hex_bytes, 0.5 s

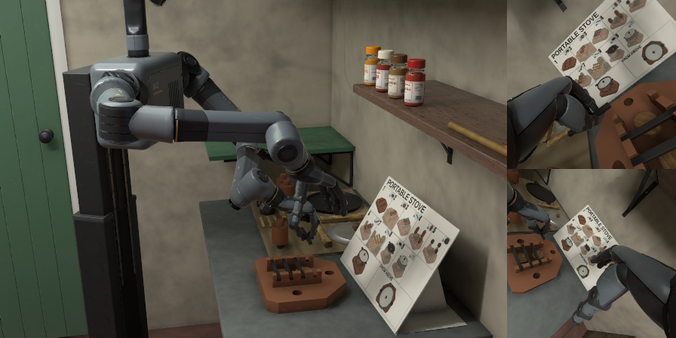R 130 530 1296, 0 100 0, 80 0 61, 96, tips 17 -13 122, 29 106 123, 6 107 125, -18 107 121. L 137 719 1601, 23 97 4, -96 23 -13, 5, tips 17 -36 123, 24 -57 124, 6 -57 125, -14 -42 57. Base. Camera 845, -1 31 95, 100 3 0

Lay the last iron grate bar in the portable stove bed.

800800800800800800000800800800800800800800800800800800800C0987E8B48768017E7FFF800800800800800800800800800800800800800800800
